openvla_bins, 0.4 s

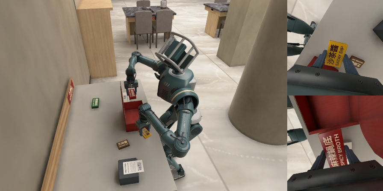R -101 -17 1523, 1 79 61, -98 14 -16, 57. L 7 245 1200, 0 79 61, -81 36 -47, 51. Base. Camera 1810, -1 -80 -61

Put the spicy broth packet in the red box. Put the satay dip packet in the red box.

141 172 73 127 129 129 123 121 122 122 128 171 160 109 128 128 128
